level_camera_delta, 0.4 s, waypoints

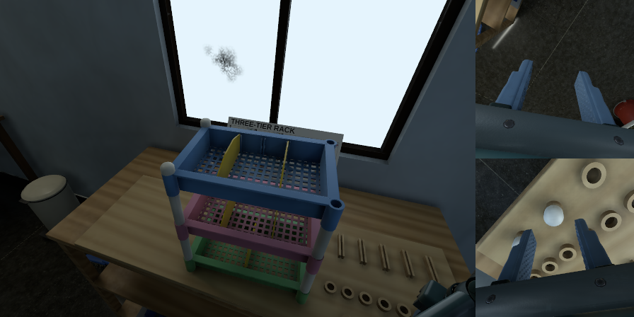R 397 574 162, -1 100 0, -65 -1 76, 46. L -418 274 147, -1 100 1, 2 1 -100, 50. Base. Head -22 37. Camera 665, 0 60 80, 100 0 0

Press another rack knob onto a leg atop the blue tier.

R499521498500500500500 L500500500 B500500500
